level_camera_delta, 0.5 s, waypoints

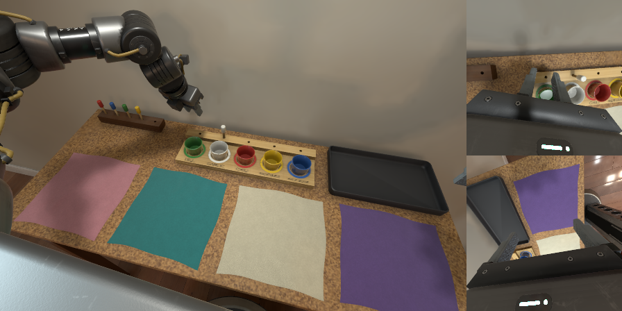R 413 354 171, 0 100 0, -26 0 -96, 110. L -126 467 566, 20 90 37, 88 0 -48, 31. Base. Head 16 51. Camera 1447, 0 78 63, 100 0 0

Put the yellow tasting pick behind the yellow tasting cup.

R500500500 L310504560500481500500 B500500500
